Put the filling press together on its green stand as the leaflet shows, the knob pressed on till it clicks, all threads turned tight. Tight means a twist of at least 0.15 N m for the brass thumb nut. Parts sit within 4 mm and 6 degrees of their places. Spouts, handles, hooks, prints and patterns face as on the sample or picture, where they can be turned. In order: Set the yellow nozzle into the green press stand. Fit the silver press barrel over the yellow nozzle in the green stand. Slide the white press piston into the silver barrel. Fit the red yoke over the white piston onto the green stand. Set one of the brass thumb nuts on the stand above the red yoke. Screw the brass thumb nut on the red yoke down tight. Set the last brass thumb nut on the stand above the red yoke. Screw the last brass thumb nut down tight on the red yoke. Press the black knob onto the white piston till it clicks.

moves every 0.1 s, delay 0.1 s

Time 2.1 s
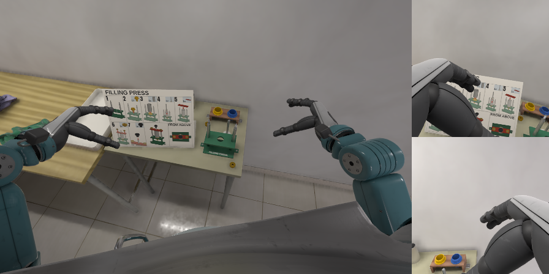C555 R559594336442565548550482585096t515488623i521606624m504606625e591600228 L440588324569565532538505408096t515512623i521394624m504394625e419605230

hold
B504501501
B513502504
B525504508
B537506511
B547508514
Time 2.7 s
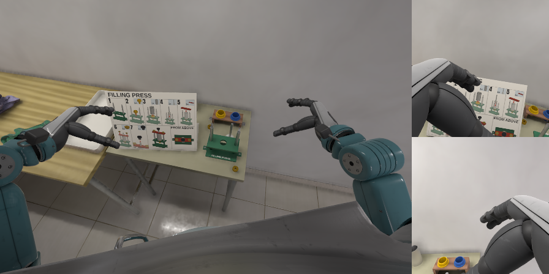C555 R559594337441565549550482584096t515488623i521606624m504606625e591600227 L440588324569565532539505408096t515512623i521394624m504394625e419605229

B555510516
B560511518
B562511518
B561511518
B558510517
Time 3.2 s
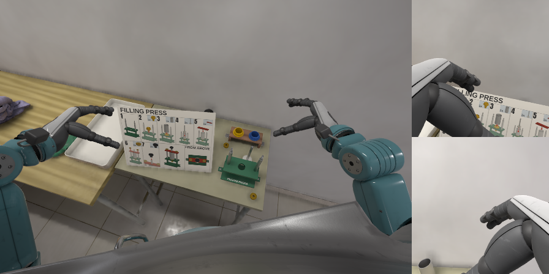C555 R559594336442565548550482585096t515488623i521606624m504606625e592600224 L440588324569565532538505408096t515512623i521394624m504394625e420605227

B552509516
B543507513
B533506510
B521504506
B509502503
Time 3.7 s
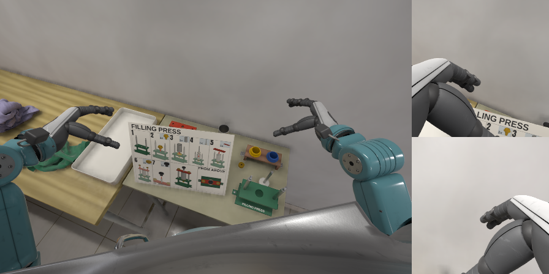C555 R559594336442565548550483585096t515488623i521606624m504606625e591600226 L440589324569565532538504408096t515512623i521394624m504394625e419605228

hold
hold
hold
hold
hold
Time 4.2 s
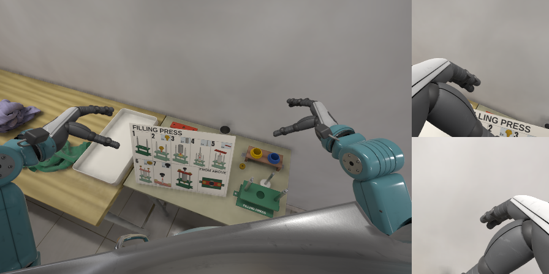C555 R559594336442565549550482585096t515488623i521606624m504606625e591600228 L440588324569565532538505408096t515512623i521394624m504394625e418605230

hold
hold
R500501500 L500501500
R500506500e496507500 L500506501e495504498
R500512500e493515500 L500512500e491510498
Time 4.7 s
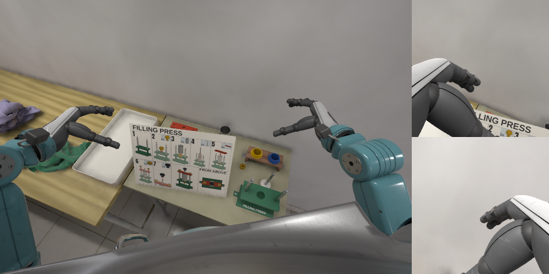C555 R559594336442565549550482585096t515488623i521606624m504606625e591600228 L440589324569565532538505408096t515512623i521394624m504394625e419605229

R500518500e493522501 L500519499e490516497
R500523501e493524499 L500524500e492519496
R500528501e487526498 L500527500e493520495
R500527501e483527498 L500526500e494520496
R500525501e486526500 L500523500e495520498
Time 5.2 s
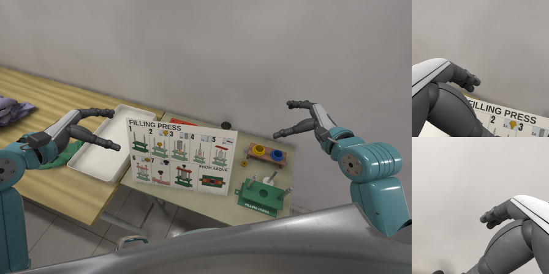C555 R559596336441565548550482585096t515488623i521606624m504606625e586600227 L440590323569565532538505408096t515512623i521394624m504394625e415603226

R500523501e493524501 L500522500e495520499
R500524501499500500500e498522501 L500522500e495520500
R500524500e499522501 L500522500e495520500
R500526501499500500500e499522501 L500523500e495520499
R500525501499500500500e500522501 L500522500e495520500
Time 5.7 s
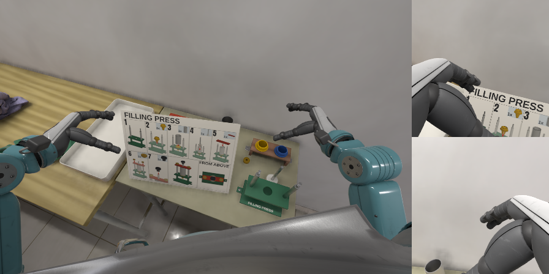C555 R559597334441565548550483585096t515488623i521606624m504606625e583601225 L440590322569565532538505408096t515512623i521394624m504394625e412602224

R500525501499500500500e500521502 L500521500e495520500
R500524501499500499500e501521502 L500520500e494520500
R500525501499500499500e500521502 L500521500e494520500
R499524501499500500500e500521502 L500521500e493519500
R500520501499500500500e501521503 L500518500e492518502
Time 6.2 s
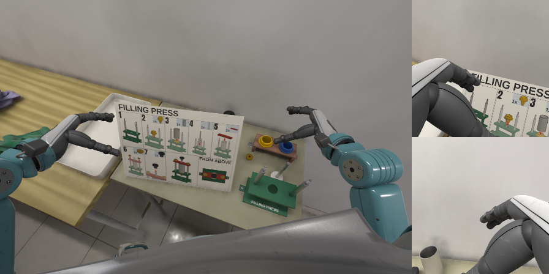C555 R560599333442567547550484585096t515488623i521606624m504606625e583601223 L441590319569565532538505408096t515512623i521394624m504394625e410601221

R500513501499500500500e502517504 L500511500e491513502
Re501508503 Le493505501
hold
hold
hold
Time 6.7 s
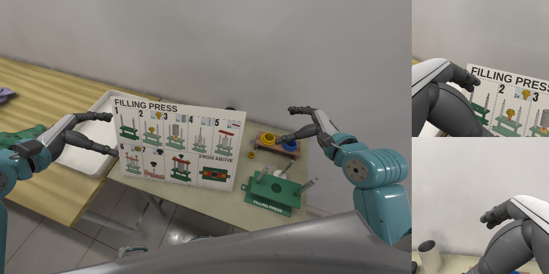C555 R560598332442567546550485585096t515488623i521606624m504606625e584602224 L441588318569565532538505408096t515512623i521394624m504394625e407600221

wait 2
Rm500498500
Ri498500500m500481499
Ri496500500m500456485
Ri495500500m501444462
Ri496500500m502457456
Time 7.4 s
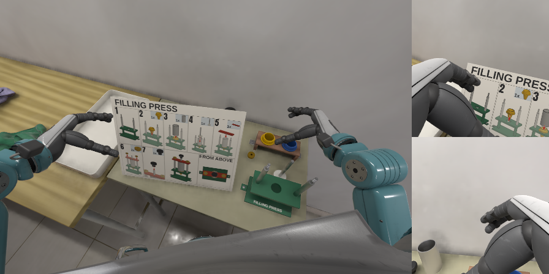C555 R560598332442567546550485585093t515488623i519606624m504586623e584602223 L441588318569565532538505408096t515512623i521394624m504394625e407600221

Rm502480467
hold
Rm501498493
Rm500500495
R499500500500499500500
